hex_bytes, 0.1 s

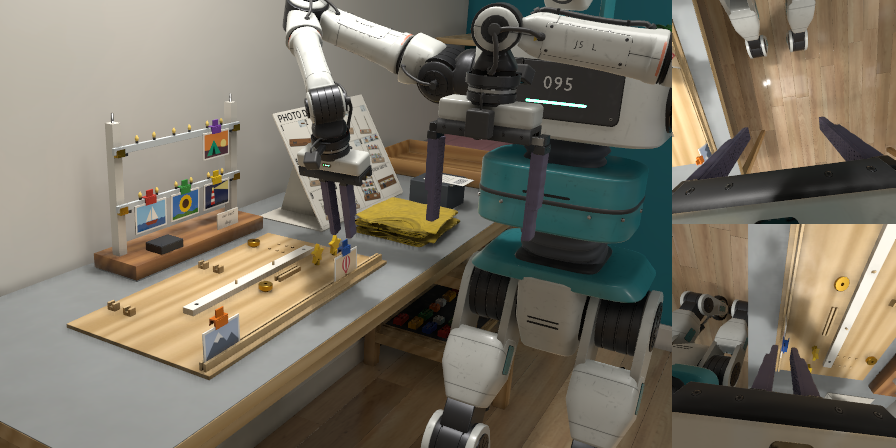R 28 454 1344, 15 96 25, -86 0 51, 23. L 208 311 974, 0 100 0, 85 0 -53, 128. Base. Camera 574, 1 31 95, 100 -3 0

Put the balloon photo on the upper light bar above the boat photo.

7FF808848800800800D24800800800800800800000800800800
